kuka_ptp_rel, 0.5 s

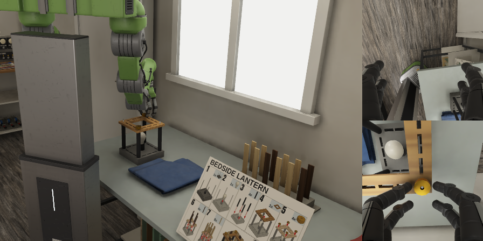R joints -13 16 19 78 118 150 75, 538 -89 203, 0 0 -100, 54 84 0, 34, tips 18 -25 147, 18 25 147, -18 25 146, -18 -25 147. L joints 30 -4 84 38 106 164 -145, 470 422 340, 0 -1 -100, 75 -66 0, 126, tips 18 74 147, 18 -74 147, -18 -74 147, -18 74 147. Torso joints 838. Base. Camera -1151 -778 826, 90 27 -34, 29 -95 4

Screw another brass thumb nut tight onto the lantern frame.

R: PTP_REL {A1 -0.40, A2 -0.15, A3 1.07, A4 -1.28, A5 0.73, A6 -1.18, A7 -9.72}
R: GRIP(34.3)
L: PTP_REL {A1 -0.05, A2 0.04, A3 -0.03, A4 -0.01, A5 -0.02, A6 0.00, A7 0.04}
